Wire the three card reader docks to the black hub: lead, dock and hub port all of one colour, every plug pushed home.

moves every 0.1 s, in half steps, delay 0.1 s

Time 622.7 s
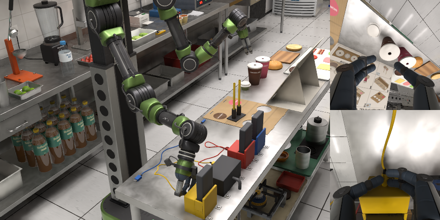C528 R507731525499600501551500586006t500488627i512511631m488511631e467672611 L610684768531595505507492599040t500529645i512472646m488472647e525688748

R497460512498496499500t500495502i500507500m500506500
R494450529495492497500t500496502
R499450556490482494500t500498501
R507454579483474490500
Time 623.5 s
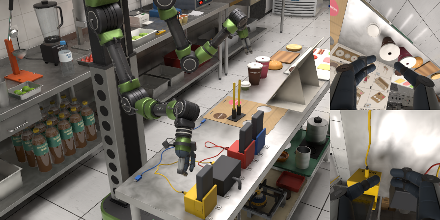C528 R510719542507599488533509594020t500481629i512519631m488518631e459684627 L610684768531595505507492599040t500529645i512472646m488472647e525688748

R530482641481454489500
R530486644485454491500
R532490645489454491500
R533494643492456493500
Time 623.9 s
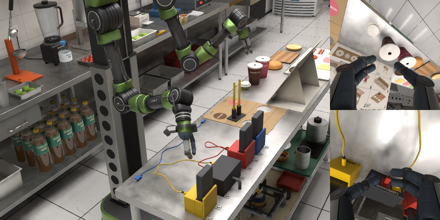C528 R516716564516597480510518598020t500481629i512519631m488518631e448690645 L610684768531595505507492599040t500529645i512472646m488472647e525688748

R536498643493456496500
R536500643497456498500
R536502643498456499500
R534502642499456502500
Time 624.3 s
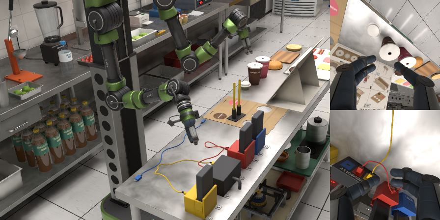C528 R522715587523596481487522597020t500481629i512519631m488518631e437692656 L610684768531595505507492599040t500529645i512472646m488472647e525688748

R533504643501456503500
R530506644501454505500
R530508644502454508500
R529510643503454511500
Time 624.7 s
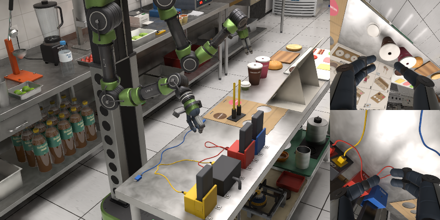C528 R527716610524596486463522590020t500481629i512519631m488518631e430692659 L610684768531595505507492599040t500529645i512472646m488472647e525688748

R526512644503454514500
R524516643504452516500
R524518640504452516500
R522520634505452519500
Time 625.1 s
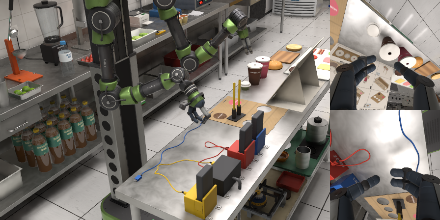C528 R532718632519598493440518578020t500481629i512519631m488518631e428692659 L610684768531595505507492599040t500529645i512472646m488472647e525688748

R521524629504454521500
R518526622504454521500
R515532611504456521500
R512536600502460520500
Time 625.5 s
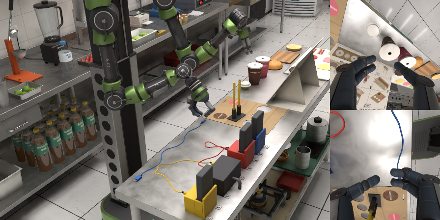C528 R535722653509600498421509561020t500481629i512519631m488518631e433692658 L610684768531595505507492599040t500529645i512472646m488472647e525688748

R508542577501468517500
R505544554502476513500
R502534532
hold
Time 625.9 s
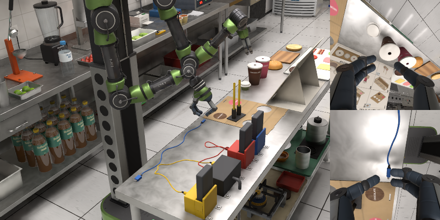C528 R537729665500600499411501546020t500481629i512519631m488518631e438692659 L610685768531595505507492599040t500529645i512472646m488472647e525688748

hold
R497502501
hold
hold
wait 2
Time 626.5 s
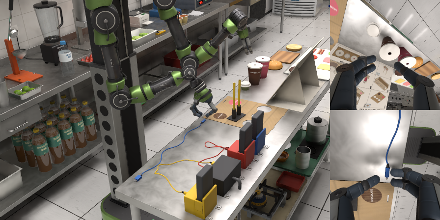C528 R537731666500600500410500545020t500481629i512519631m488518631e438692659 L610685768531595505507492599040t500529645i512472646m488472647e525688748

R497498498
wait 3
R495512501500508500500
R492524502500516500500
R489534503498524499500
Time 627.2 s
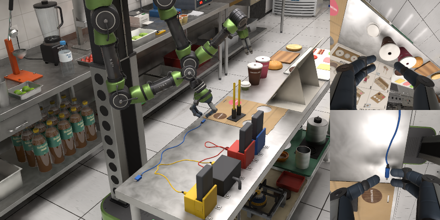C528 R537731666500600500411500546020t500481629i512519631m488518631e438692659 L610684768531595505507492599040t500529645i512472646m488472647e525688748

R487536502499524497500
R489536503499518497500
R492536502t500504500i500495499m500495499
R496530500500506500500t500505500
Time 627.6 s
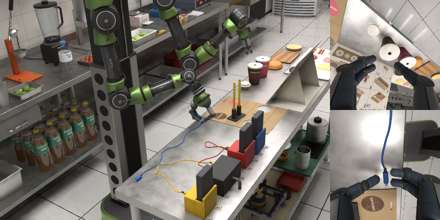C528 R535737667500600500417501556020t500481629i512519631m488518631e437692659 L610684768531595505507492599040t500529645i512472646m488472647e525688748

R498526499i500495500m500495500
R498516499t500505500i500495500m500495500
Rt500504501i500495500m500495500
Rt500499501i500495500m500501500
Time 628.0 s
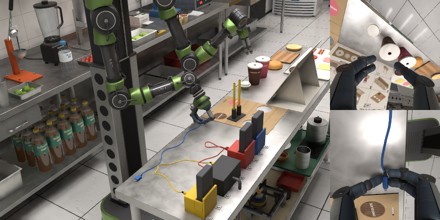C528 R536740667501600500418501558008t500488628i512512631m488512631e437692659 L610684768531595505507492599040t500529645i512472646m488472647e525688748

Rt500499501i500499500m500499500
Rt500503499i500498498m500497498
Rt500506497i500496497m500494497
Rt500508496i500494497m500493497
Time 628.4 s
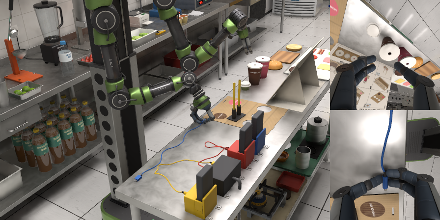C528 R535740667501600499418501558006t500488628i512511630m488512630e437692659 L610685768531595505507492599040t500529645i512472646m488472647e525688748

hold
hold
R496496500
R496484500
R499460495500504496500
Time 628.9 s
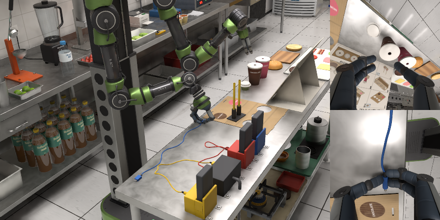C528 R535740667500600500418501558005t500489627i512510630m488511630e437692659 L610684768531595505507492599040t500529645i512472646m488472647e525688748

R503440488501512491500
R506434478502522485500
R510442471504532481500
R514456464504538477500
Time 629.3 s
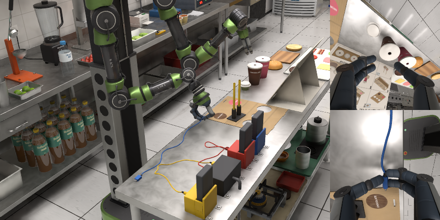C528 R536733665504600500422503562005t500489628i512510630m488511630e436692659 L610684768531595505507492599040t500529645i512472646m488472647e525688748

R517466459505542475500
R518472457505544475500
R520478454506546478500
R522480452507546481500
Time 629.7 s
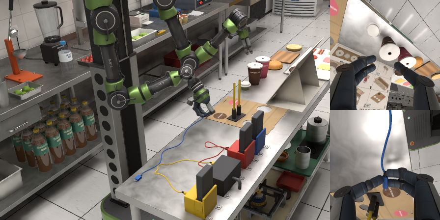C528 R539727659517599501438510578005t500489628i512510630m488511630e436692658 L610684768531595505507492599040t500529645i512472646m488472647e525688748

R524484449506546482500
R525488447506548485500
R526490445507550488500
R529492443509550493500
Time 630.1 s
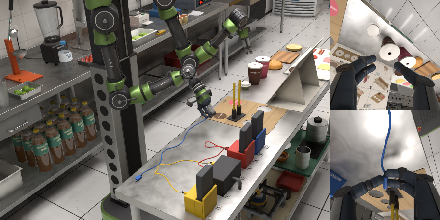C528 R543725652526596499460512591005t500489628i512510630m488511630e438692659 L610684768531595505507492599040t500529645i512472646m488472647e525688748

R531492440509550496500
R531496440508550502500
R531498440510550506500
R531500444510548511500
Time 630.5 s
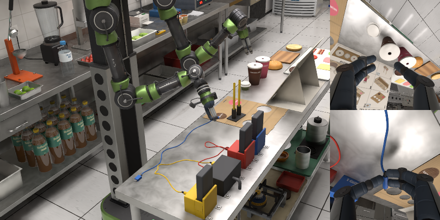C528 R548724642528596496487508599005t500489628i512510630m488511630e446692659 L610684768531595505507492599040t500529645i512472646m488472647e525688748

R531504448512548514500
R528508454511546516500
R526510457512546519500
R523512462511544521500
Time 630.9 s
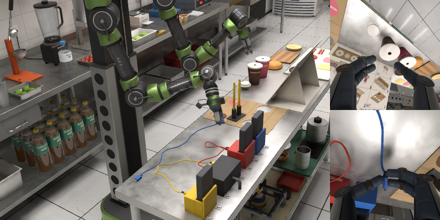C528 R554725634520598496513501599005t500489628i512510630m488511630e460689657 L610684768531595505507492599040t500529645i512472646m488472647e525688748

R521514466510544522500
R518516466510542522500
R517516468508538521500
R515518471508532519500
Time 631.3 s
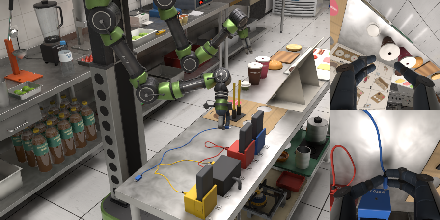C528 R557727628508600498536499593005t500489628i512510630m488511630e474683654 L610684768531595505507492599040t500529645i512472646m488472647e525688748

R513518475505524515500
R508512484504516509500
R503506490501508505500
hold
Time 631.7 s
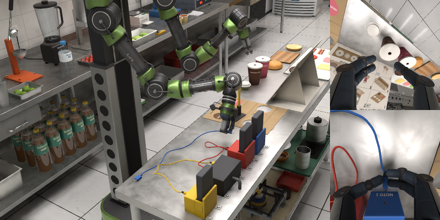C528 R560730624499600501550500586005t500489628i512510630m488511630e483678651 L610685768531595505507492599040t500529645i512472646m488472647e525688748

hold
hold
hold
R518502485
R538504471
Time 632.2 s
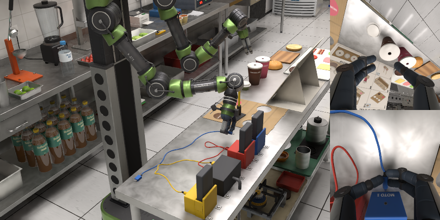C528 R560731624498600501551500586005t500489628i512510630m488511630e484677651 L610684768531595505507492599040t500529645i512472646m488472647e525688748

R546502467
R539500470
R527500479
R519498483
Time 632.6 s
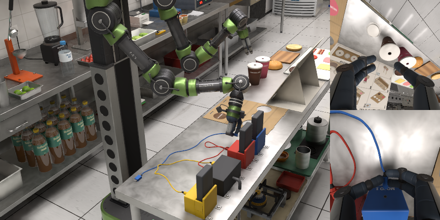C528 R566731620498600501551500586005t500489628i512510630m488511630e491672648 L610685768531595505507492599040t500529645i512472646m488472647e525688748

R514498488
R513496489
R510498492
hold
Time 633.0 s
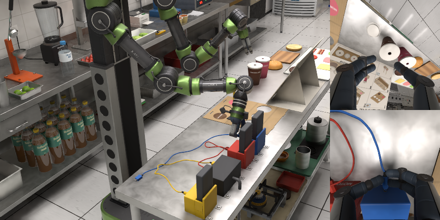C528 R569731617498600501551500586005t500489628i512510630m488511630e494669647 L610684768531595505507492599040t500529645i512472646m488472647e525688748

hold
hold
hold
R503498495t500510494i500492495m500491495
R507498492t500512492i500490494m500489494
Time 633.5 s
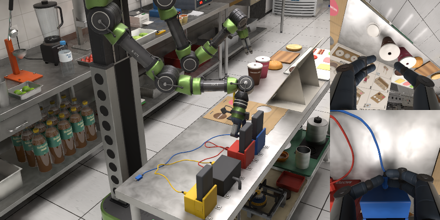C528 R570731617498600501551500586005t500489628i512510630m488511630e495669647 L610684768531595505507492599040t500529645i512472646m488472647e525688748

R511498490
R513498489
R516498489
R517496487
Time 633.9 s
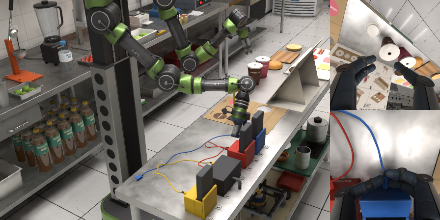C528 R571732616498600501551500586003t500490627i512510630m488511630e497667646 L610684768531595505507492599040t500529645i512472646m488472647e525688748

R515498486
R518498485
hold
R518498485499502497500
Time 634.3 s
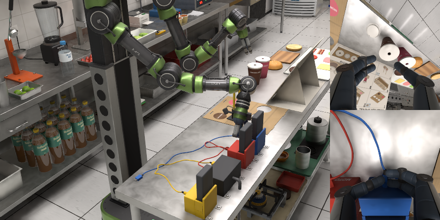C528 R572731616497600501551500586002t500491626i512510630m488510630e499665646 L610684769531595505507492599040t500529645i512472646m488472647e525688748

hold
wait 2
R519498483
R522498483
R523498481
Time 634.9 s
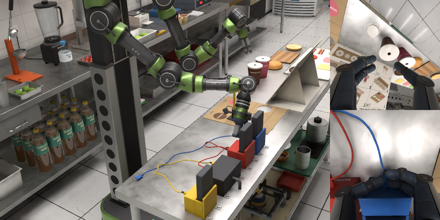C528 R572731616497600502552500586002t500491626i512510630m488510630e499665645 L609684769531595505507492599040t500529645i512472646m488472647e525688748

hold
hold
hold
R514498488
R506498494
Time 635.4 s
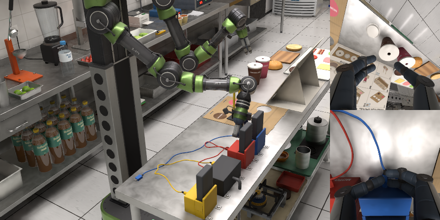C528 R572731616497600502552500586002t500491626i512510630m488510630e500664645 L609684769531595505507492599040t500529645i512472646m488472647e525688748

R499498497
R496498500
hold
R496498500
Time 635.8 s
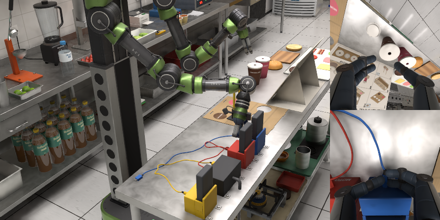C528 R572731616498600501552500585002t500491626i512510630m488510630e497667646 L610685768531595505507492599040t500529645i512472646m488472647e526688748

hold
R497498501
hold
hold
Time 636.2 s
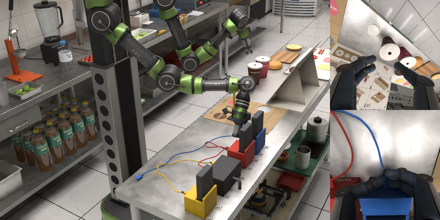C528 R572731616498600501552500585002t500491626i512510630m488510630e497667646 L610684768531595505507492599040t500529645i512472646m488472647e525688748

hold
hold
R496498502
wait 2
Rt500508496i500493496m500492496 L485500482502508501500t500496500i500503500m500504500
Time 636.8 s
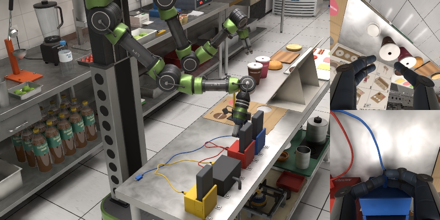C528 R572731616498600501552500585002t500491626i512510630m488510630e497667646 L610684768531595505507492599040t500529645i512472646m488472647e525688748

Rt500503499i500497499m500497499 L475502460502518501500i500504500m500505500
Rt500499500i500501500m500501500 L459504431503530502500t500496500m500505500
R496498500t500498500i500502500m500502500 L448506411505538503500t500496500i500504500m500504500
R496488500t500496500i500504500m500504500 L440508394505544503500t500499500i500500501m500501500
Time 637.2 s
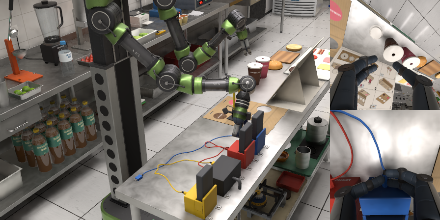C528 R572731616498600501552500585003t500490627i512510630m488511631e497667646 L608685763531595504515491599033t500525645i512476646m488476647e522689747

R498476499t500496500i500505500m500505500 L436510385505550503500t500494499i500504500m500505499
R496464500t500494501i500506500m500506500 L434510381505552503500t500499500i500501500m500501500
R492458502500498500500t500495502 L432508380505554503500t500494499i500505499m500506499
R483452501499494497500t500496502 L431508382504552500500t500501500i500501500m500499500
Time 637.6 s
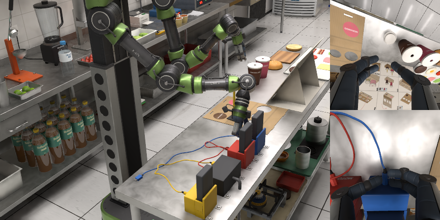C528 R571728616498600501552500585012t500486627i512515630m488515631e497667646 L598687746529596500539488591025t500521645i512478646m488480646e511691745

R477444500499490495500t500497502i500502501 L430508384504554500500
R465440493494486490500 L429508385504554500500t500502501
R456436488494482487500 L429506385503554502500t500501501
R447436480491478483500 L429506388502554501500
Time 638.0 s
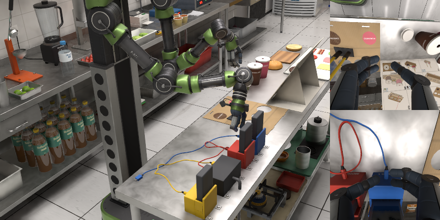C528 R569720616501600500548499588019t500481629i512518631m488518631e492671647 L588688727528596494564486576025t500522645i512480646m488479646e501692746

R441436474490476482500 L429506388502552501500
R435438468488476481500 L430504391501554498500
R430438465487476483500 L429504392501554498500
R428440464487478483500 L430504395501554498500
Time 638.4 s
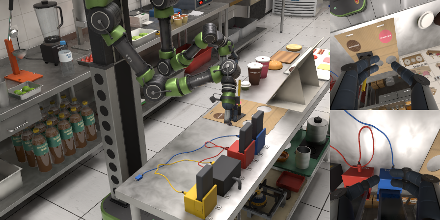C528 R561710612511599496537500593020t500481629i512518631m488518631e480680648 L577689709525596489583484554026t500522646i512479646m488479646e497692749

R427442463486478485500 L429504397501554498500
R426444460485478486500 L429502397501554498500
R426446460484478488500 L428500399501554498500
R425448458483480490500 L429500400501552498500
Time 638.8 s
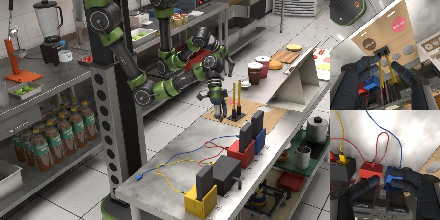C528 R550701606520597491525504597020t500481629i512518631m488518631e468685649 L566690692522596483595483527026t500522646i512479646m488479646e495692751

R427448459484480492500 L428500401502552497500
R429450460486480496500 L427500403502552497500
R432452462488480500500 L428500406500554496500
R439456466489484503500 L431498410500552496500
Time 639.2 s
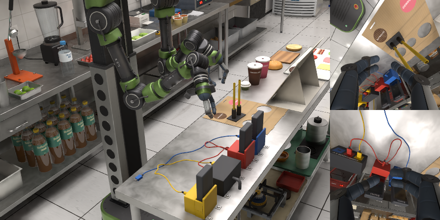C528 R539693599526595485514511598020t500481629i512518631m488518631e458689649 L555690676518596479598481499026t500522646i512479646m488479646e497692750

R448462469491486504500 L436498415500548496500
R456468476492488505500 L446498430499540497500
R465476481495490504500 L456498446499532497500
R477482488496494502500 L472498465
